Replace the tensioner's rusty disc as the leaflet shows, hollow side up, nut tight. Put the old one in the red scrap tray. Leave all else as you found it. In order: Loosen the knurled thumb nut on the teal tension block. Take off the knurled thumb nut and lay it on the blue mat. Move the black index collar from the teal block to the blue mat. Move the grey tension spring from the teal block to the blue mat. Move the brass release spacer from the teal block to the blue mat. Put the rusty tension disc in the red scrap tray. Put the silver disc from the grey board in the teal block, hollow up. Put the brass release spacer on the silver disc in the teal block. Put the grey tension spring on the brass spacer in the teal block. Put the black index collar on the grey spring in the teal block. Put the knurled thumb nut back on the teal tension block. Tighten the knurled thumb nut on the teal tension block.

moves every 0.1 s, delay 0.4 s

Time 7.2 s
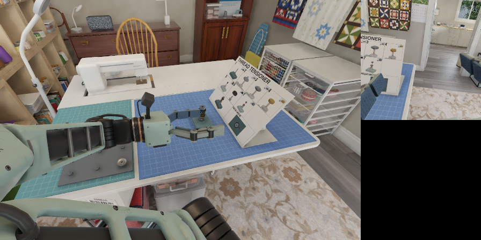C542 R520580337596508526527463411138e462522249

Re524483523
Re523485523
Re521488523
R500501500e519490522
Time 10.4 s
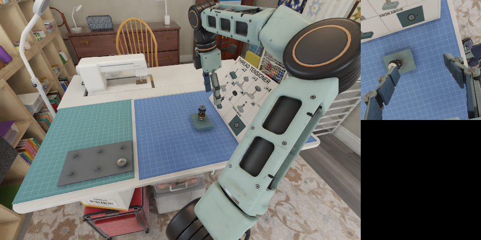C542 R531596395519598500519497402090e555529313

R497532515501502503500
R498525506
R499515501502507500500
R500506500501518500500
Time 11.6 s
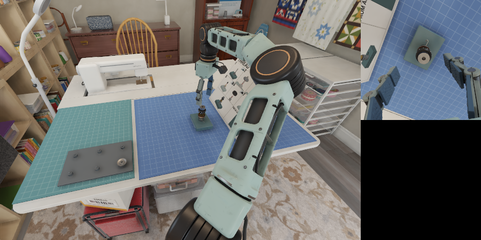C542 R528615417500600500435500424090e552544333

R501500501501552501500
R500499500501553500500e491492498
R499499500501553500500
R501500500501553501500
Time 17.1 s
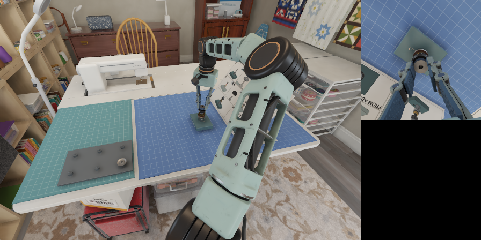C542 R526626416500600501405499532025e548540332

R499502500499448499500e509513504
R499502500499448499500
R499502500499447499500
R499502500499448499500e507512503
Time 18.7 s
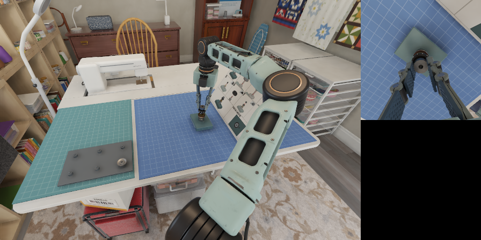C542 R527626416500600501596501471025e562558335

hold
R500500500500500500500
hold
hold
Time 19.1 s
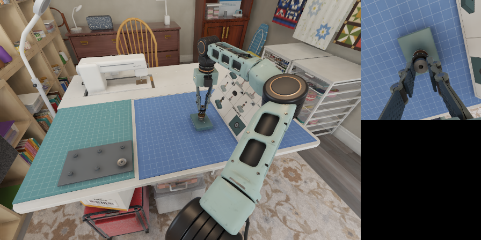C542 R527626416500600501598500518025e563561336

hold
R499501500500512500514
R499502499500525500511
R499502499500537500500e498495499
R500501500501547500500
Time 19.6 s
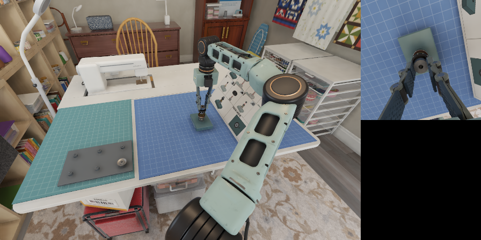C542 R527626416500600501598500518025e563561336

R500500500501551500500
R500499500500553501500e495491498
R500500500501553501500
R501500500501552500500e495491498
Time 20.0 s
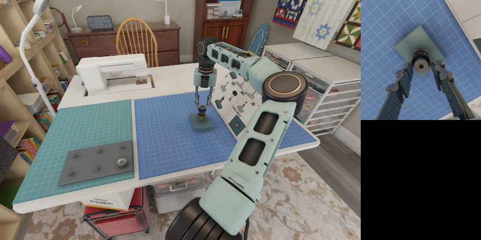C542 R526626416500600500597500475036e562559336

R500499500501552500500
R500500500500553501500
R500500500501553501500e494490498
R500499500501552500500
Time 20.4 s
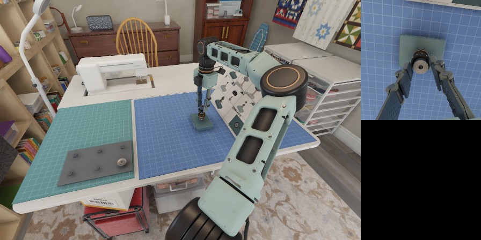C542 R526626416500600500550500413036e560555334

R500500500501553500500
R500499500501552501500e492490500
R500500500500552501500
R500500500500552501500e492492499
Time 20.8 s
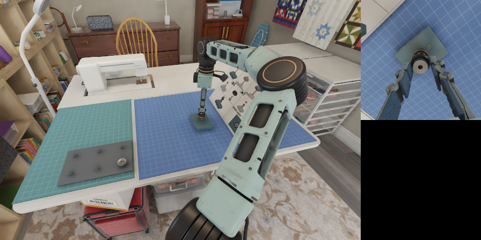C542 R526626416500600500472500404036e557550333

R500499501501553500500
R501499500501553500500
R500500500501553501500e491490498
R500500500501553501500
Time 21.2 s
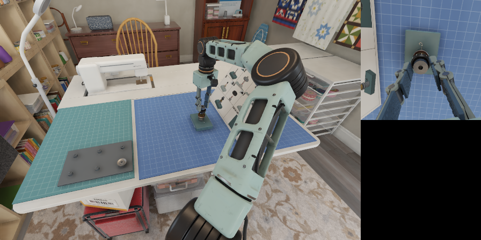C542 R526627416500600500412500453036e553545333

R501500500501552500500e490492498
R500499500501551500500
R500499500501553501500
R500499500501552501500e489492499
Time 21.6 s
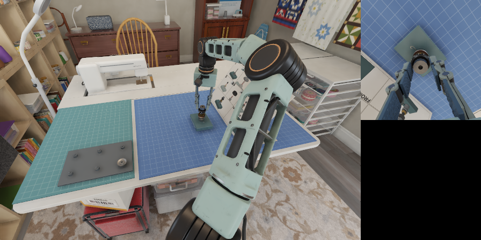C542 R526627416500600500405500532036e549541332

R500500500500553501500
R500500500500551501500
R500499500501541500500e491495499
R500500500501529500500
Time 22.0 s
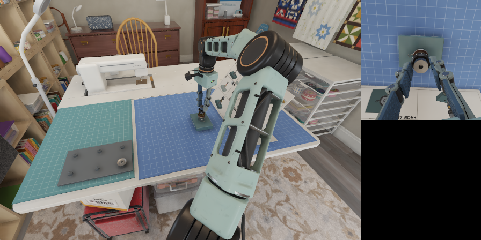C542 R527626416500600500457500590036e543537331

R500500500500516500500
hold
hold
hold
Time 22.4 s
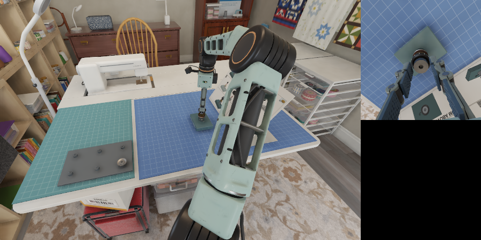C542 R527626416500600500523500597036e539534331

R500500500500489500484
R500500500500476500500
R500501500500462500500e510504500
R500501500499453499500
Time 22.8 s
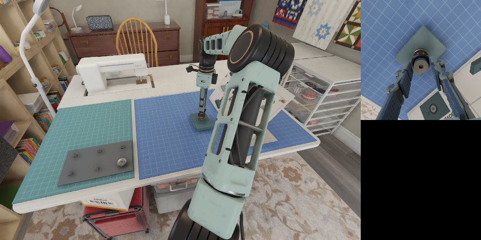C542 R526626416500600500532500595036e538534331

R500501500499449499500e513508501
R500501500499447500500
R500501500499448500490
R500501500499447499500e513510502
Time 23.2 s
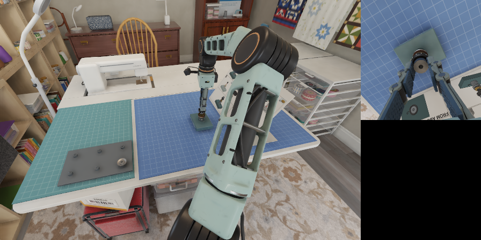C542 R526626416500600500489500599027e540535331

R500501500499448499500
R500501500499447500500
R500501500499447499500e511511503
R500501500499448499500
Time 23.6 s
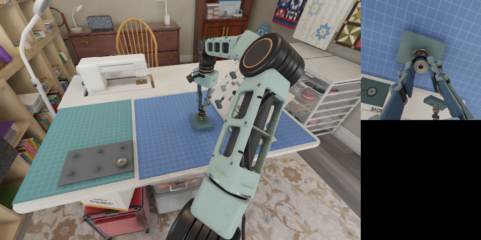C542 R526626416500600501421500562027e545538331

R500502500499448499500
R500502500499447499500e510512503
R499502500499447499500
R499502500499447499500e509512503
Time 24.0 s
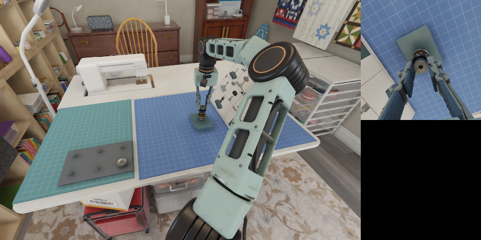C542 R526626416500600501401500486027e551542332

R499502500499448499500
R499502500499448499500e508512502
R499502500499448500500
R499502499499448500500
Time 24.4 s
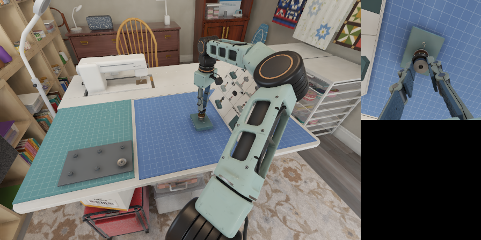C542 R526626416500600500442500419027e555547333

R499502499499447500500e507512502
R499502499499447500500
R499502499498448500500e505513504
R499502499498448499500
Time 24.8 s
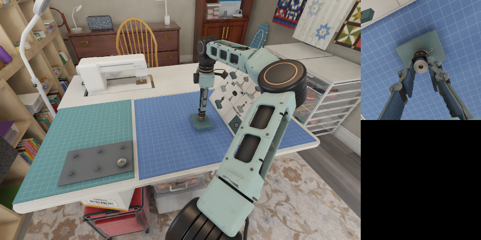C542 R527626416500600500518500402027e558552334

R499502499498447499500e504512504
R499502499499449500500
R499502499499458500500
R499502499499471500500
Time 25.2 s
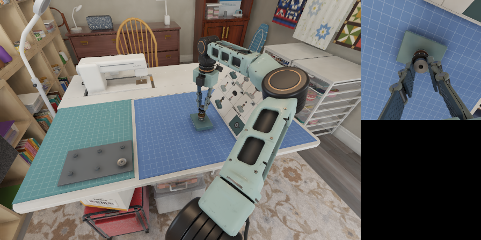C542 R527625416500600501583500444027e561556334

R499502499499484499500
R499502499499494499500
hold
hold
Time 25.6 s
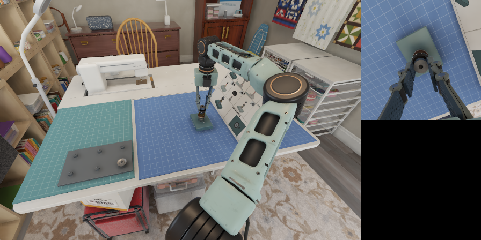C542 R527626416500600501600500509027e563560335

R500500500500500500500
hold
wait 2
R499501500500512500515
R499502500500525500510
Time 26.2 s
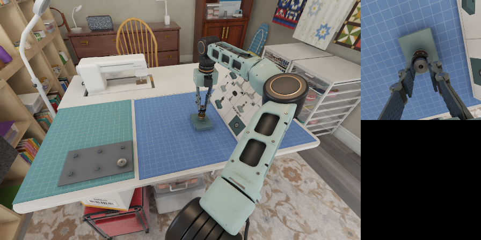C542 R527626416500600501598500519027e563560336

R499502500500537500500e497495499
R500500500500547500500
R500500500501551501500
R500499500501551501500e497491497
R501500499500551500500
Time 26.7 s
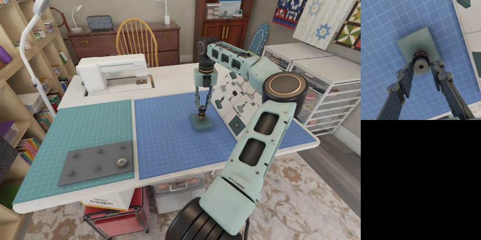C542 R526626416500600500600500501039e562559335

R500500500500553500500e494490498
R500499500501552500500
R501499500501551500500e495490497
R500500500501552501500
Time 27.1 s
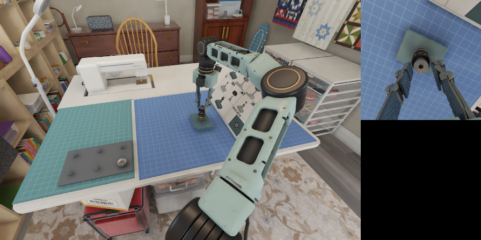C542 R526626416500600500575500434037e560555335

R500500500501551501500
R500500500501552500500e492490498
R499500500501551500500
R500500500501552501500
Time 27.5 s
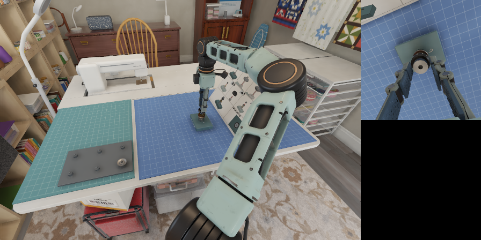C542 R526626416500600500504500400037e558551334

R500499500501551501500e491490498
R500499500500551501500
R500500500500551501500e491492499
R500499500501551500500
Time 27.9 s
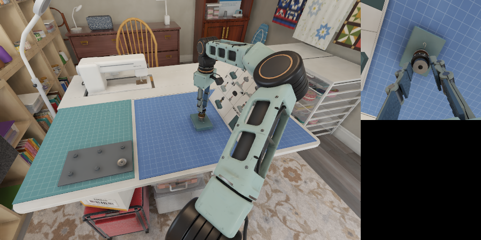C542 R526626416500600500432501426037e554546333

R500500500501551500500
R500499501501552501500e490492499
R501500500501552501500
R501500500501551501500e490493499
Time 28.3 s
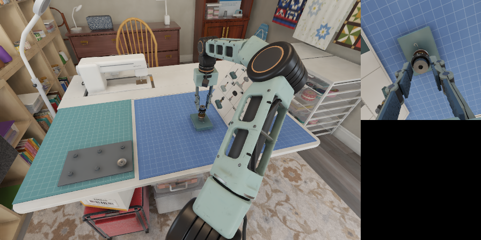C542 R526626416500600500400500496037e550542332

R499499500500551500500
R500499500500552500500
R500499500501549501500e491493499
R500500500501541501500
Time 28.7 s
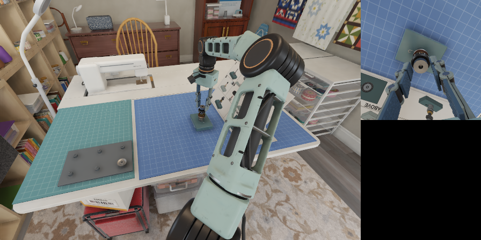C542 R527626416500600500427500569037e545537331

R500501500501530500500
R499500500500515500500
R500499500500504500500
hold
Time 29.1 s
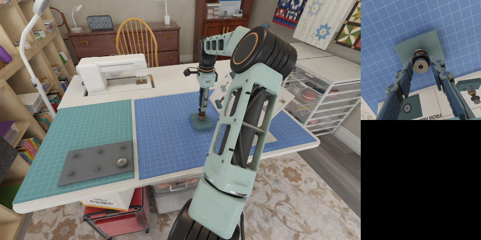C542 R526626416500600500495500600037e540534331

hold
R500500500500489500483
R500500500500476500500e508504500
R500501499499464499500
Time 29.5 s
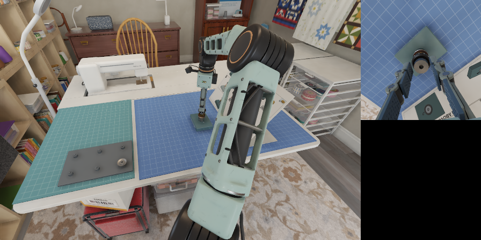C542 R526626416500600500523500597037e537533331

R500500500499454499500
R501501500499449499500e513508501
R501501500499448500500
R500501500499448500500
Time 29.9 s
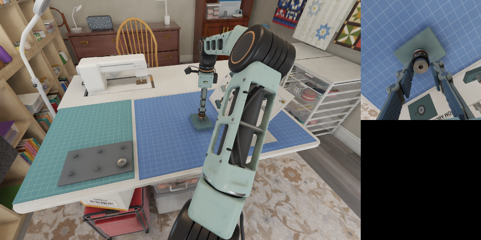C542 R526626416500600500506500600029e539534331

R500501500499449499490e512509502
R500501500499448499500
R500501500499448499500
R500501500499448499500e511512503
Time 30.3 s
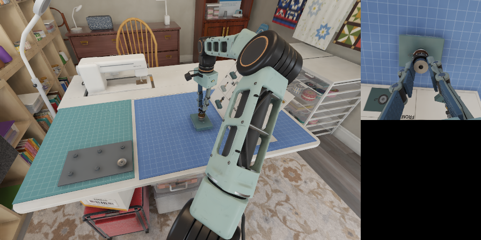C542 R526626416500600500437500577027e544537331

R500501500499449499500
R500501500499447499500
R499501500499448499500e509511503
R499501500499449499500
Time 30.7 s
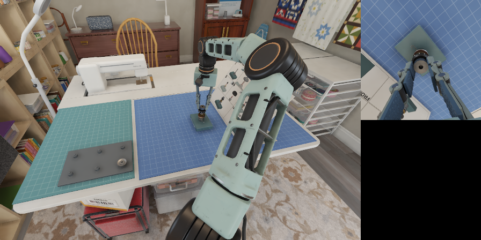C542 R526626416500600500400500510027e549540331

R499502500499449499500
R499502500499447500500e509512502
R499502500499447500500
R499502500499449500500e508512503
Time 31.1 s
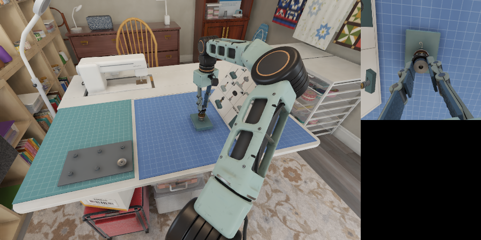C542 R527626416500600500423500436027e554545333

R499502500499449500500
R499502499499448500500e508513503
R499502499499449500500
R499502499498448499500
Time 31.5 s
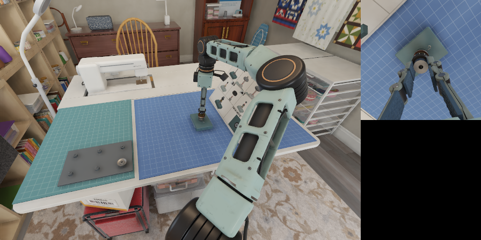C542 R527625416500600500492500400027e557550333

R499502499498448499500e503512505
R499502499498448499500
R499502499499450499500
R499502499499460499500e503509503
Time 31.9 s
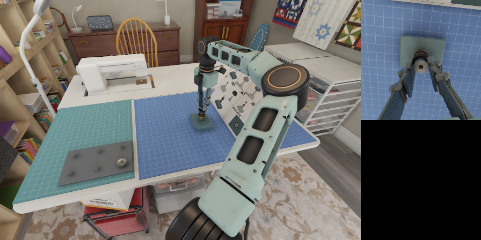C542 R527625416500600501564501423027e560554334

R499502499499471499500
R499502499499484499500
hold
hold
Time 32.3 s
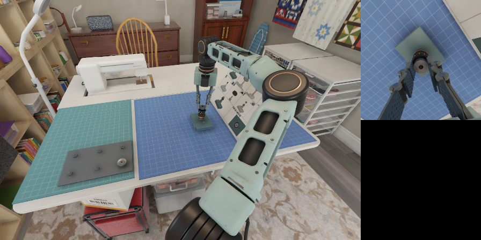C542 R527625416500600501600500491027e562558335

R500500500500500500500
hold
hold
hold
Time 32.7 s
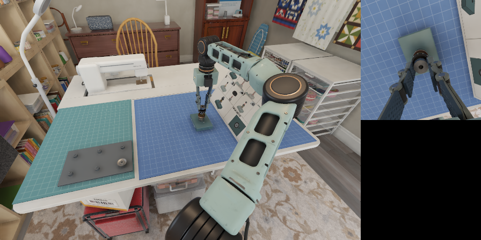C542 R527625416499600501598500519027e563560336

R500501499500512500514
R499502499500525500509
R499502499500538500500e497495500
R500500500500548500500
R500500500500552500500
R500500500501553500500e495490498
R500500500501553501500
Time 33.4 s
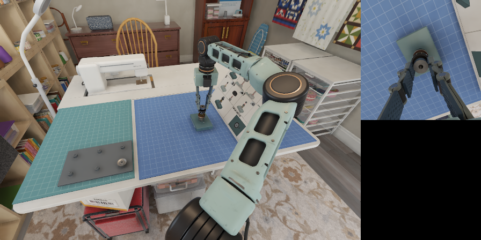C542 R526626416500600501600500500033e562559335

R501499500501553501500
R500499500501553500500e494490498
R499500500501554500500
R500500500501553501500
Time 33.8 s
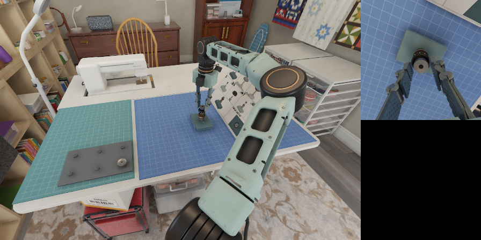C542 R526626416500600500572500431036e560555335

R500499500501553501500e493490498
R500500500500553501500
R500500500500553501500
R500499500501553500500e491489498
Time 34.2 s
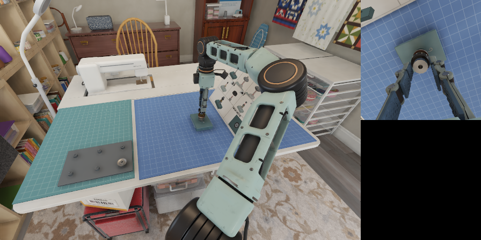C542 R526626416500600500499500400036e557550333

R501499500501553500500
R500500500500553501500
R500500500501553501500e490491499
R500500500501554500500
